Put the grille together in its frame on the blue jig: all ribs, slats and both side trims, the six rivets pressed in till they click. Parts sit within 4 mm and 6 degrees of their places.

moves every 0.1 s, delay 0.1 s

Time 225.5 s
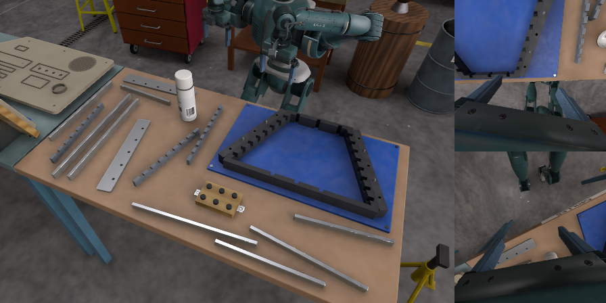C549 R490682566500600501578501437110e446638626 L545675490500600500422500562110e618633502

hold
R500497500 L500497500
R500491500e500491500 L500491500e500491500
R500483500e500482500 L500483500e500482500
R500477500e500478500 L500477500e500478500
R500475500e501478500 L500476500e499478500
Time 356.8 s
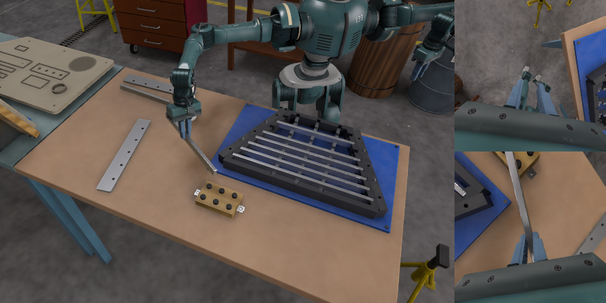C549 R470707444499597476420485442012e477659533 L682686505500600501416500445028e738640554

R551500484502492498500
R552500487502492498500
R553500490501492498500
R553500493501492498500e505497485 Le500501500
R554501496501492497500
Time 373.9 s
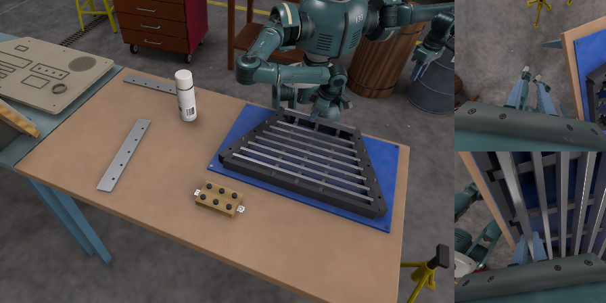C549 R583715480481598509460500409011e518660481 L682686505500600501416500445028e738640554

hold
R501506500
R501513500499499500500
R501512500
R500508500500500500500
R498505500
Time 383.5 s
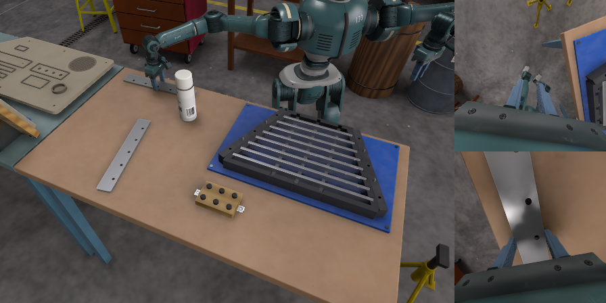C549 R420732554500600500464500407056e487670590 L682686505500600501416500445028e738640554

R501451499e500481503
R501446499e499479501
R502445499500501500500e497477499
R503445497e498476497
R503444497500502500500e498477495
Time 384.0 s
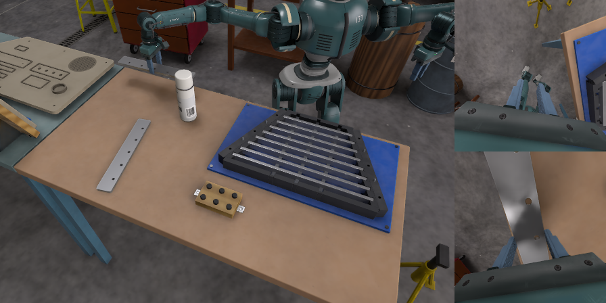C549 R421704554500600500463500407056e486658591 L682686505500600501416500445028e738640554

R505445496500503500500e500471495
R507446494500503500500e501464494
R510445492500505500500e505459494
R514449489500507500500e506462494
R521458483500511500500e511466498
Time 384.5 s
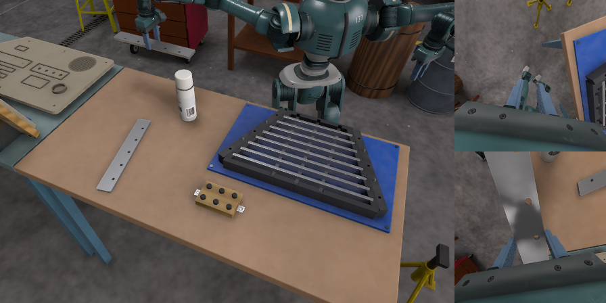C549 R425674551501600500456500410056e487638587 L682686505500600501416500445028e738640554

R528469477500515500500e511474501
R533483473500517500500e509486505
R534495471499518500500e507494507
R535500471499519500500
R535500471500519500500
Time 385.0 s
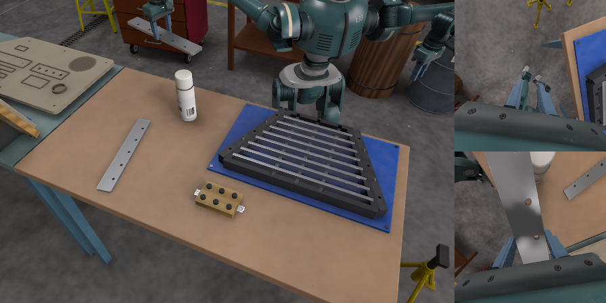C549 R442662537500600500431500427056e492630589 L682686505500600501416500445028e738640554

R536500471500519499500
R536500471499519499500e499498497
R536500470499519500500
R536501470499519500500
R537500470499519500500
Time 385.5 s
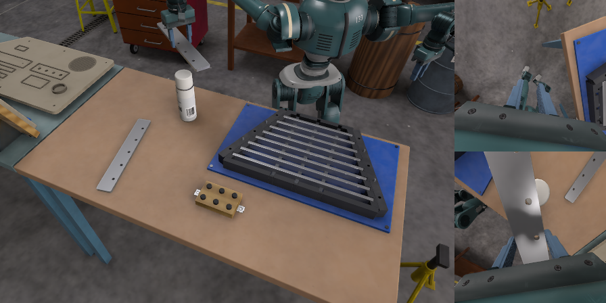C549 R462662521500600500410500457056e493626587 L682686505500600501416500445028e738640554

R537500470499519500500
R536500470500519499500
R536500469500519499500
R536500469499519500500e492497478
R537500469499519500500e491499477
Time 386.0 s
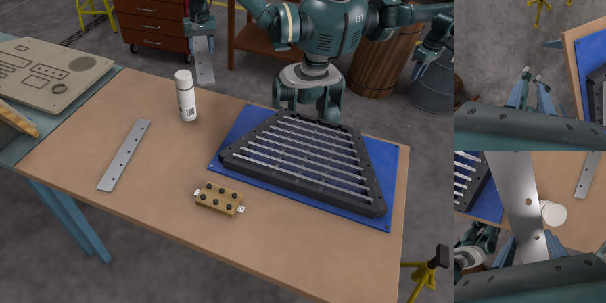C549 R482663505500600501400500493056e492619577 L682686505500600501416500445028e738640554

R536500470499519499500
R536500471499519499500
R536499470499519500500e500488470
R536499470500519500500e498492467
R536500470500519499500e503488466
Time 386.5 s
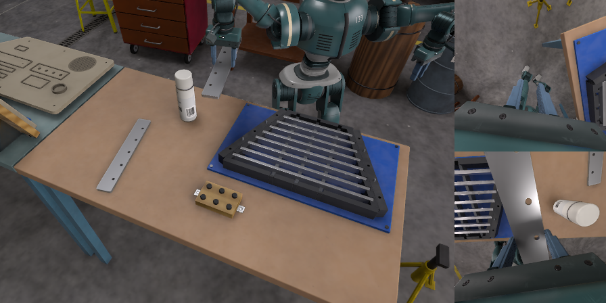C549 R502663489500600501405500530056e491613561 L682686505500600500416500445028e738640554

R536500470499519499500e509484467
R536502470499519500500e510487466
R535507471499518500500e507494464
R530522474499516500500e506498466
R524537478499513500500
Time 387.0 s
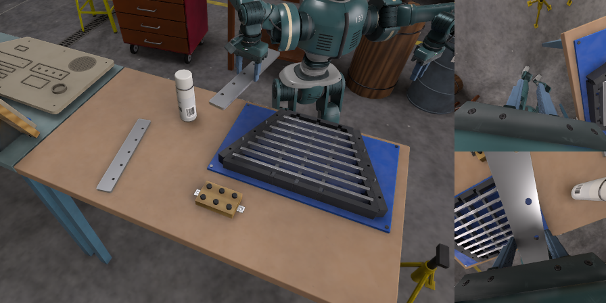C549 R522666474500600501421499561056e496607541 L682686505500600501416500445028e738640554

R517547484499509500500
R511552489499506499500
R506554493499504499500
R503554495499502500500
R502553497
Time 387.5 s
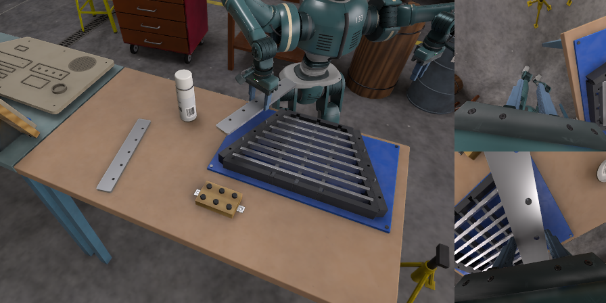C549 R530693467501600501431500572056e498610527 L682686505500600501416500445028e738640554

R501548498
R500538499500501500500
R500527500
R500513500
hold
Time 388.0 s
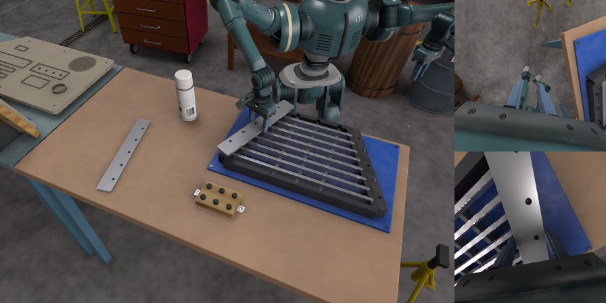C549 R530715467501600501432499573056e498615517 L682686505500600501416500445028e738640554

hold
hold
R500500500
hold
hold
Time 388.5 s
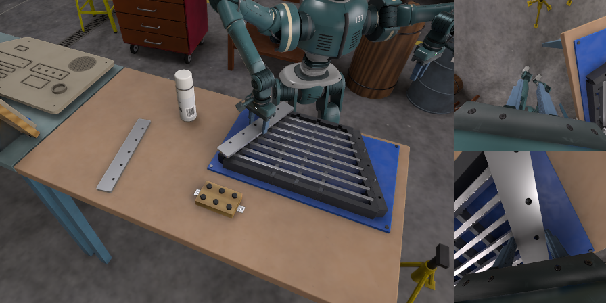C549 R530715467501600501432500573056e498615517 L682686505500600501416500445028e738640554

hold
R499504500
R499508500
R500508500
R500506500
R500505500
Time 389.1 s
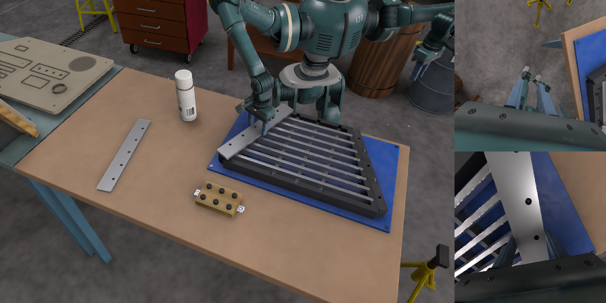C549 R530718467501600501432500573056e499616515 L682686505500600501416500445028e738640554

R500505500
R501504500
R501504500
R500502500
hold
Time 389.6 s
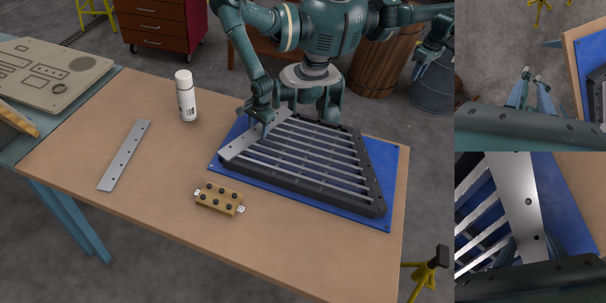C549 R530721467501600501432500573056e499617514 L682686505500600501416500445028e738640554

hold
R500502501500499500516
hold
hold
R500500500
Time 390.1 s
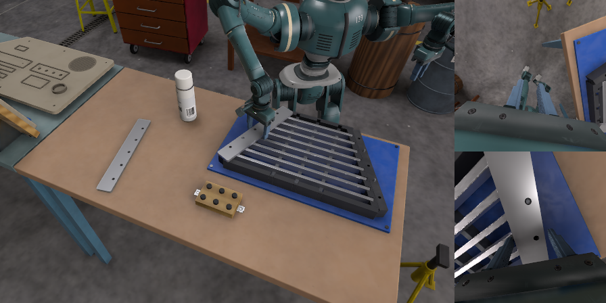C549 R530721467501600500431500572072e499617514 L682686505500600501416500445028e738640554

hold
hold
R500493500
R500486500
R500480500
R500477500
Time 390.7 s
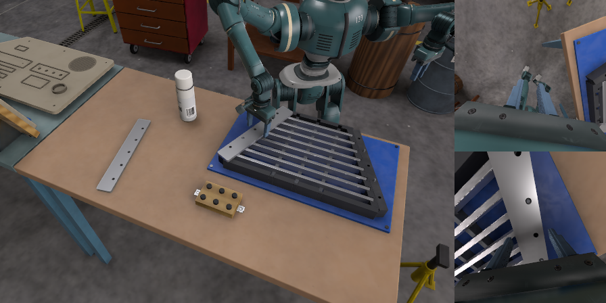C549 R530716467501600501431500572072e498615517 L682686505500600501416500445028e738640554

R500480500
R500485501
R500492500
hold
R500500500
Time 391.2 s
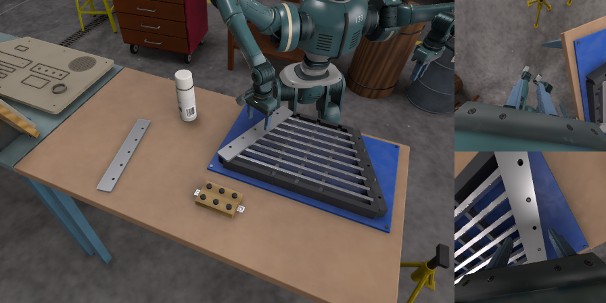C549 R530709467501600501431500572072e498613521 L682686505500600501416500445028e738640554

hold
hold
B499497504
B497491510
B494484516
B492479522
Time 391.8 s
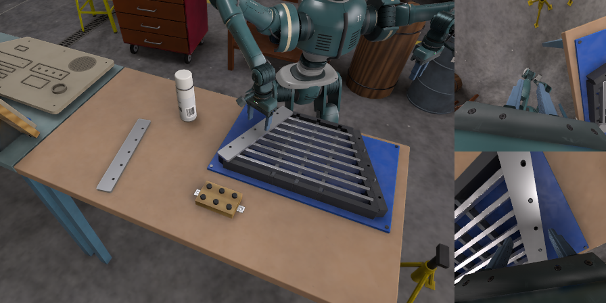C549 R530709465500600501429500570072e496613518 L681686508500600501418500443028e735640558

B490474527
B489470531
B489467534
B488466536
B488466536
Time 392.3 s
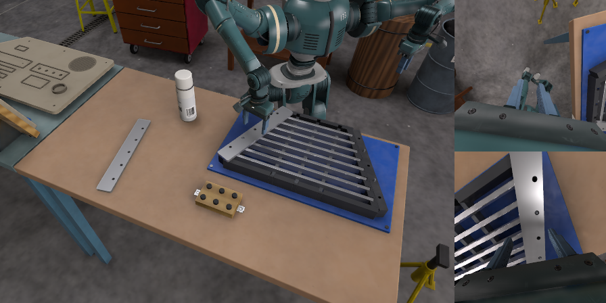C549 R525709459501600501421500561072e486613508 L670686520500600501426500433028e718640576

B488467535
B489468534
B490472530
B492476525
B493481520
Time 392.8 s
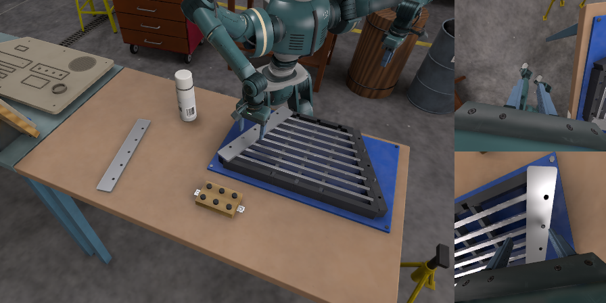C549 R522709452501600501414500551072e477613495 L658686530500600500434500425028e699640592

B495487514
B497494507
hold
hold
hold
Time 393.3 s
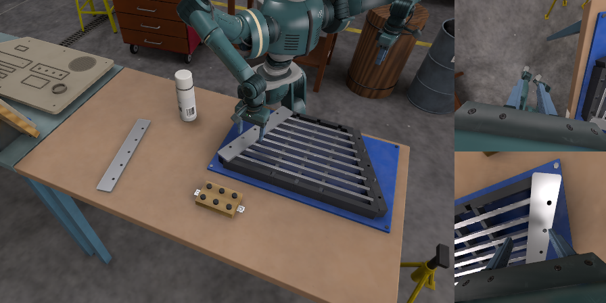C549 R522709451500600501413500549072e475613493 L656686532500600500436500423028e695640595

hold
hold
hold
hold
R489500501500499500500
R477500502499499500500
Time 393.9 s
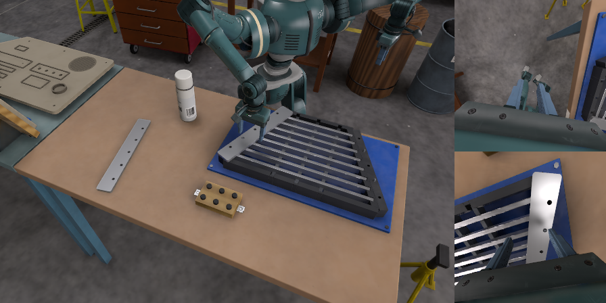C549 R522709451500600501413500549072e474613494 L656686532500600501436500423028e695640595

R465501504499498501500
R456501505498497501500
R451501506498497501500
R448500506499496501500
R448500506499496502500
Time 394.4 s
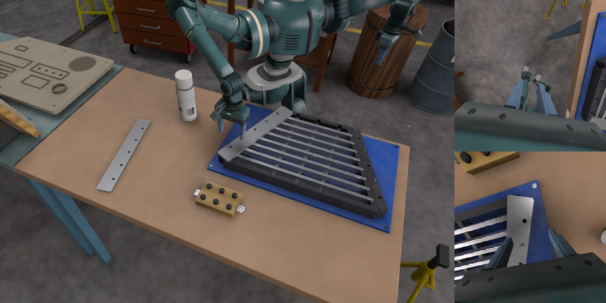C549 R499709453500600498410501544072e462616509 L656686532500600501436500423028e695641595

R447501506498497502500
R446501506498497502500
R447500506498496501500
R448500506498496501500
R448500507499497502500
